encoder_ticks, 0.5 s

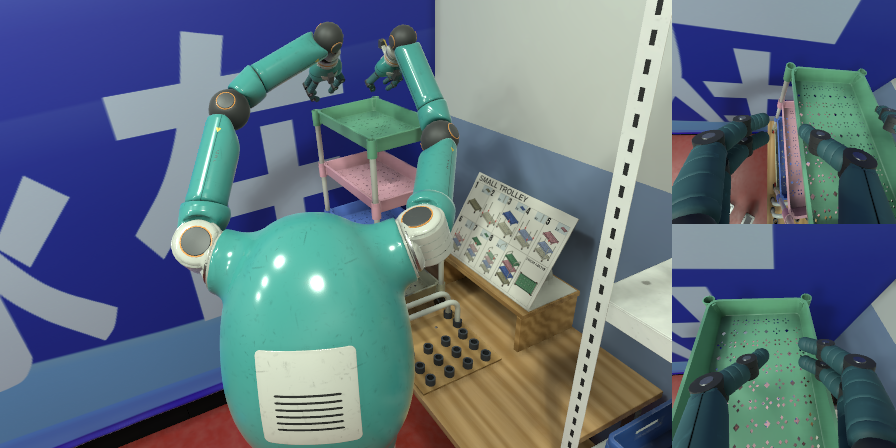R joints 116 43 -24 51 56 -91 88, 721 -185 1315, 71 26 -66, 41 -91 8, 32, tips 0 -25 145, 12 24 146, -12 24 147. L joints 153 28 -89 53 -91 94 -13, 591 -17 1343, 69 17 -70, 36 -93 12, 32, tips 0 25 146, 12 -24 147, -12 -24 147. Torso joints 441. Base. Camera -792 -137 1660, 88 8 -48, 4 -99 -10
3370,2536,1777,2629,2684,1015,3047,32,0,-25,145,12,24,146,-12,24,147,3791,2369,1041,2653,1014,3117,1904,32,0,25,146,12,-24,147,-12,-24,147,441,0,0,2048

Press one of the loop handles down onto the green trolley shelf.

3370,2535,1777,2629,2684,1015,3047,32,0,-25,145,12,23,146,-12,23,147,3791,2371,1041,2654,1014,3117,1904,31,0,25,146,12,-24,147,-12,-23,147,441,7,47,1927
